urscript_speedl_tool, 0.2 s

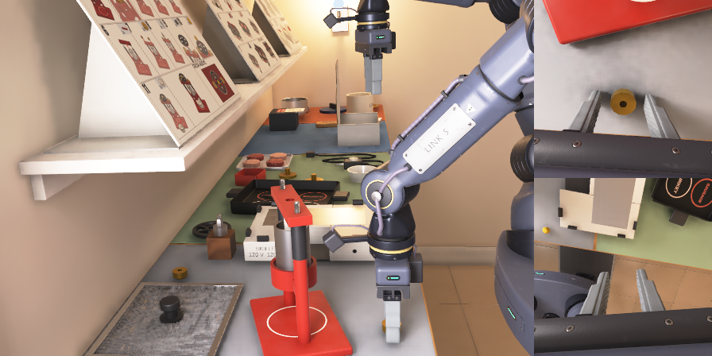R 214 181 1242, 0 100 0, -11 0 99, 32. L 162 484 804, 0 100 0, 15 -1 99, 52. Base. Camera 500, -2 28 96, 100 7 0

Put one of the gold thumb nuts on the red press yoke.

speedl(in_tool([0.000, 0.000, 0.000, 0.00, 0.00, 0.00]), a=5) # right
rq_move(180) # right
speedl(in_tool([0.000, 0.000, 0.000, 0.00, 0.00, 0.00]), a=5) # left
rq_move(202) # left
set_base([0.000, 0.000, 0.00])
